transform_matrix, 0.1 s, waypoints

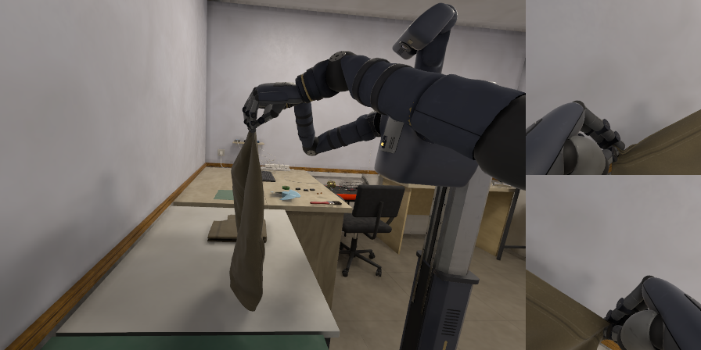R 569 -121 531, 40 17 -90, 88 19 43, 0, tips 14 44 125, 21 52 126, 3 50 125, -12 47 122, -27 49 110. L 513 200 533, 42 -39 -82, -90 -7 -42, 0, tips 12 -51 120, 22 -55 126, 4 -57 127, -13 -47 122, -28 -49 109. Base. Camera 430 800 532, 10 -98 -20, -99 -11 6
right matrix: -0.245 0.885 0.396 0.569 0.966 0.189 0.174 -0.121 0.079 0.425 -0.901 0.531; gripper: 0.000; thumb: 0.014 0.044 0.125; index: 0.021 0.052 0.126; middle: 0.003 0.050 0.125; ring: -0.012 0.047 0.122; little: -0.027 0.049 0.110
left matrix: -0.106 -0.903 0.417 0.513 -0.919 -0.071 -0.388 0.200 0.380 -0.424 -0.822 0.533; gripper: 0.000; thumb: 0.012 -0.051 0.120; index: 0.022 -0.055 0.126; middle: 0.004 -0.057 0.127; ring: -0.013 -0.047 0.122; little: -0.028 -0.049 0.109
base: 0.000 0.000 0.000

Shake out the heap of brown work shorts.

right matrix: -0.248 0.890 0.383 0.568 0.964 0.187 0.190 -0.121 0.097 0.416 -0.904 0.531; thumb: 0.020 0.080 0.104; index: 0.019 0.028 0.115; middle: 0.005 0.040 0.119; little: -0.027 0.050 0.110
left matrix: -0.106 -0.903 0.417 0.512 -0.919 -0.071 -0.387 0.200 0.379 -0.425 -0.822 0.534; thumb: 0.019 -0.072 0.107; index: 0.020 -0.033 0.116; middle: 0.005 -0.043 0.120; little: -0.028 -0.050 0.109
